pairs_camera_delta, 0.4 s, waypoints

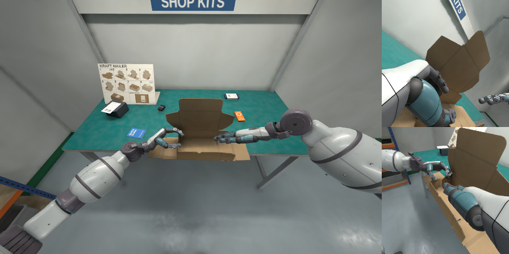R 204 131 564, -24 90 38, -67 -43 60, 35, tips 73 128 91, 37 177 120, 6 189 126. L -63 74 696, 97 24 -1, -21 83 -51, 43, tips 26 -29 152, 30 -91 154, 7 -94 154. Base. Head 0 48. Camera 1453, 0 -67 -74

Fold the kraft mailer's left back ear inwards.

R: position x=-1 y=-1 z=+3 rotation rx=-0.6 ry=+0.1 rz=-0.1 grip=-1 index index_x=+0 index_y=+0 index_z=+0 middle middle_x=+0 middle_y=+0 middle_z=+0 | L: position x=+0 y=+3 z=+6 rotation rx=-1.8 ry=+0.2 rz=+0.1 grip=+9 thumb thumb_x=-4 thumb_y=+6 thumb_z=+0 index index_x=+0 index_y=-4 index_z=+0 middle middle_x=-1 middle_y=-1 middle_z=+0 | base forward=+0 left=+0 turn_left=+0.0 | head pan=+0.0 tilt=-0.1
